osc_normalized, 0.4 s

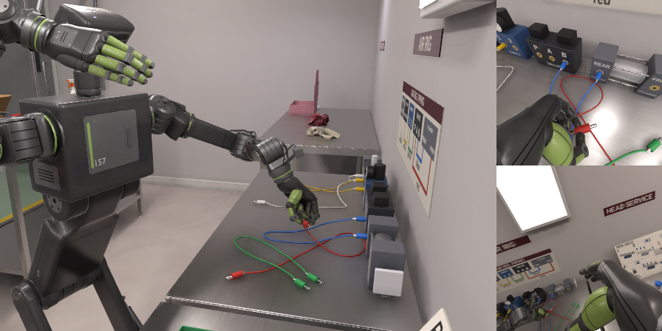R 334 -137 481, 21 80 -56, 98 -18 10, 96, tips 15 -12 123, 21 106 124, 4 106 125, -13 107 122, -28 104 102. L 535 241 62, 27 -48 -83, -49 -81 31, 2, tips 17 -34 107, 18 -57 108, 7 -45 62, -10 -43 55, -22 -42 51. Base. Camera 941 -680 520, -51 81 -28, 85 53 0

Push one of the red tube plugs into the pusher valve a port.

[0.000, 0.000, 0.000, 0.000, 0.000, 0.000, -1.00, 0.000, 0.000, 0.000, 0.000, 0.000, 0.000, 0.000, 0.000, 0.000, 0.000, 0.000, 0.000, 0.000, 0.000, 0.000, 0.046, 0.386, -0.019, -0.111, 0.049, 0.560, 1.00, 0.000, 0.000, 0.000, 0.000, 0.000, 0.000, 0.000, 0.000, 0.000, 0.000, 0.000, 0.000, 0.000, 0.000, 0.000, 0.000, 0.000, 0.000]
